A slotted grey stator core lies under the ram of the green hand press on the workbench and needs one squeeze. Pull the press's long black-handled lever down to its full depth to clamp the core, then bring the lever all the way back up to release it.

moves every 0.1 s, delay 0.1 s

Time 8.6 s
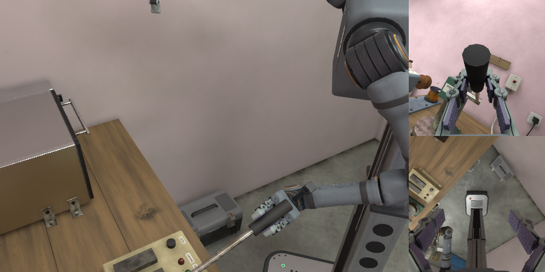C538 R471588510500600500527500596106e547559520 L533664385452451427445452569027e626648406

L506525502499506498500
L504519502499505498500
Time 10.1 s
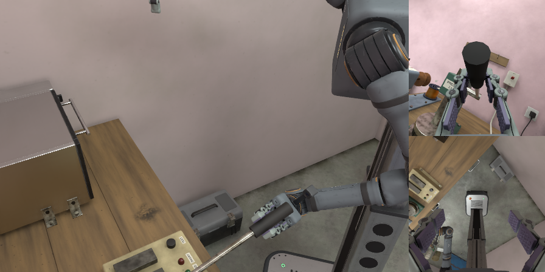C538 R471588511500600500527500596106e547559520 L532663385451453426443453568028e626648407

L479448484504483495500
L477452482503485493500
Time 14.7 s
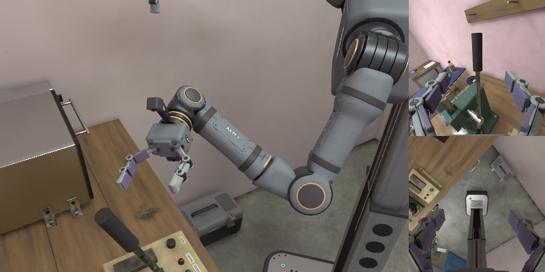C538 R471588510500600500527500596106e548558520 L474622372473515405408524530095e557649396

hold
hold
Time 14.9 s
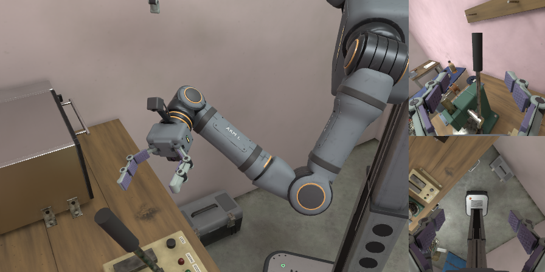C538 R471588510500600500527500596106e548558520 L474622372473515405408524530095e557649396

hold
hold
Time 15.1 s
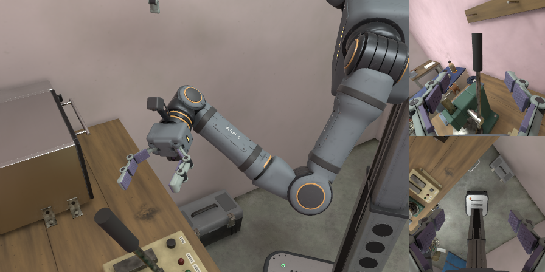C538 R471588510500600500527500596106e548558520 L474622372473515405408524530095e557649396

hold
hold
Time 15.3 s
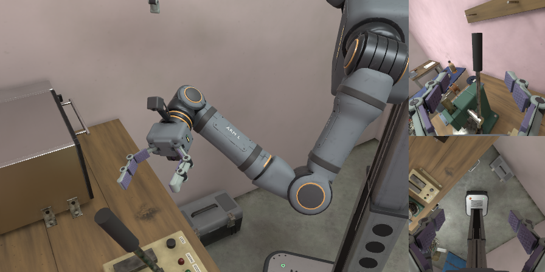C538 R471588510500600500527500596106e548558520 L474622372473515405408524530095e557649396

hold
hold
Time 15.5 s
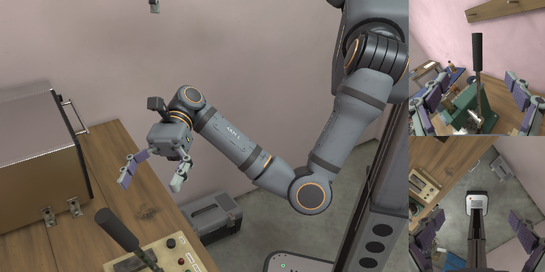C538 R471588510500600500527500596106e548558520 L474622372473515405408524530095e557649396

hold
hold
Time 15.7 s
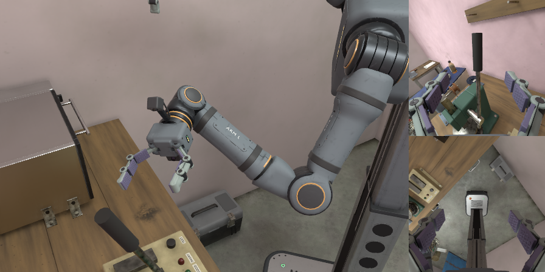C538 R471588510500600500527500596106e548558520 L474622372473515405408524530095e557649396

done
